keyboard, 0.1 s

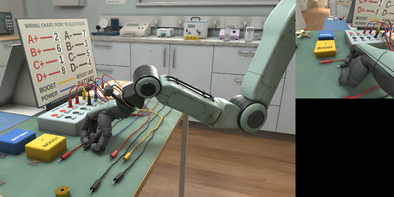R -166 366 662, -31 89 -34, -65 6 76, 13, tips 22 33 128, 24 78 130, 8 52 89, -13 49 80. Base. Camera 1084, 0 30 95, 100 -1 0

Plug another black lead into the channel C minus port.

> x1 thumb 0 1 -1 index 0 -2 -1
